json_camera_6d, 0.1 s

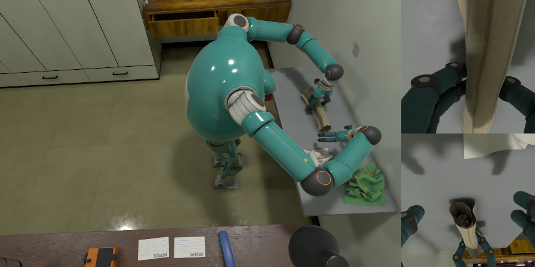R 616 17 1052, 3 4 100, -100 4 3, 101, tips 0 -60 145, 12 58 147, -12 58 146. L 597 -141 1190, 4 54 84, 99 -11 2, 13, tips 0 32 145, 12 3 145, -12 2 145. Base. Camera 1840, -5 -53 -85
{"right": {"position": [0.616, 0.017, 1.052], "rotation": [0.038, 0.999, -0.039, -0.999, 0.039, 0.026], "gripper": 0.101, "thumb": [0.000, -0.060, 0.145], "index": [0.012, 0.058, 0.147], "middle": [-0.012, 0.058, 0.146]}, "left": {"position": [0.597, -0.141, 1.190], "rotation": [-0.109, -0.831, 0.546, 0.993, -0.115, 0.024], "gripper": 0.013, "thumb": [0.000, 0.032, 0.145], "index": [0.012, 0.003, 0.145], "middle": [-0.012, 0.002, 0.145]}, "base": [0.000, 0.000, 0.000]}

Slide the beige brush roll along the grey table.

{"right": {"position": [0.616, 0.017, 1.053], "rotation": [0.037, 0.999, -0.039, -0.999, 0.038, 0.026], "gripper": 0.100, "thumb": [0.000, -0.059, 0.145], "index": [0.012, 0.058, 0.146], "middle": [-0.012, 0.058, 0.146]}, "left": {"position": [0.597, -0.147, 1.182], "rotation": [-0.110, -0.831, 0.546, 0.993, -0.115, 0.024], "gripper": 0.000, "thumb": [0.000, 0.025, 0.144], "index": [0.012, 0.008, 0.143], "middle": [-0.012, 0.007, 0.143]}, "base": [0.000, 0.000, 0.000]}
